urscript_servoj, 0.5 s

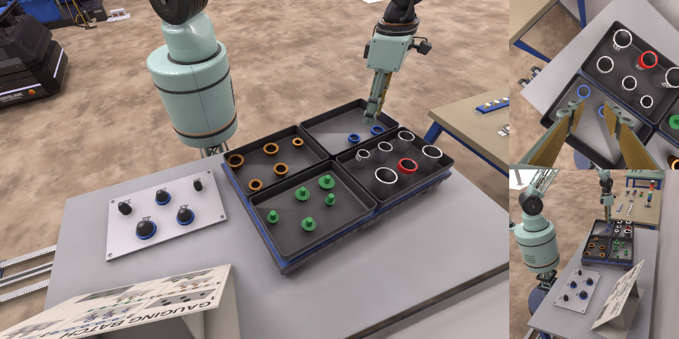R joints 42 39 125 -8 13 19, 502 -437 174, 3 -7 -100, -80 -60 2, 50. Torso joints 223. Base. Camera -26 -916 666, 16 62 -77, 94 -33 -7
servoj([0.7309, 0.6780, 2.1750, -0.1439, 0.2192, 0.3401])
rq_move(183)
set_torso([0.223])
set_base([0.000, 0.000, 0.0000])

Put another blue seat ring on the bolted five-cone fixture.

servoj([0.6942, 0.7152, 2.1403, -0.0929, 0.1859, 0.2662])
set_base([0.000, 0.000, 0.0001])
